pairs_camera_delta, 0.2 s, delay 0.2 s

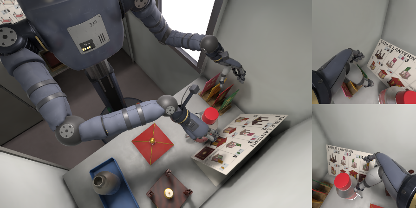R 201 85 742, 48 7 87, 59 72 -38, 95, tips 15 -8 124, 24 102 126, 7 101 125, -10 40 63, -21 39 58. L 353 -99 860, 15 85 51, -97 23 -9, 85, tips 15 4 124, 21 -97 125, 4 -97 125, -12 -97 122, -27 -95 107. Base. Camera 1064, -2 -45 -89

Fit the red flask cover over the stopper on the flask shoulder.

R: position x=-22 y=+31 z=-12 rotation rx=+0.5 ry=+0.1 rz=+0.4 thumb thumb_x=+0 thumb_y=+0 thumb_z=+0 index index_x=+0 index_y=+0 index_z=+0 middle middle_x=+0 middle_y=+0 middle_z=+0 ring ring_x=+0 ring_y=+0 ring_z=+3 little little_x=+0 little_y=+0 little_z=+1 | L: position x=+0 y=+0 z=+0 grip=-1 thumb thumb_x=+0 thumb_y=+0 thumb_z=+0 index index_x=+0 index_y=+0 index_z=+0 middle middle_x=+0 middle_y=+0 middle_z=+0 ring ring_x=+0 ring_y=+0 ring_z=+0 little little_x=+0 little_y=-2 little_z=-1 | base forward=+0 left=+0 turn_left=+0.0
